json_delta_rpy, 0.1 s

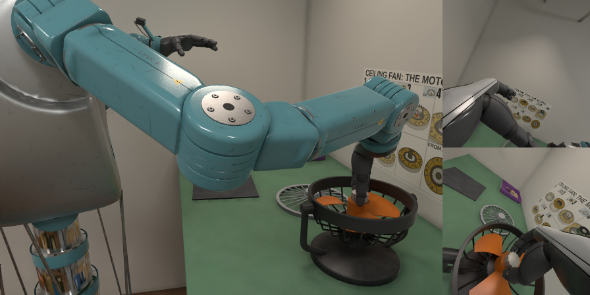R 508 -446 150, 0 -1 -100, 83 56 -1, 35, tips 15 22 125, 24 72 126, 6 71 126. L 460 97 431, 10 -96 -26, -98 -5 -19, 96, tips 15 12 123, 21 -106 124, 4 -106 125. Base. Camera -36 -783 431, 52 80 -30, 83 -55 -2

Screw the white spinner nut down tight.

{"right": {"rotation": {"roll": -0.1, "pitch": 0.0, "yaw": 10.8}}}
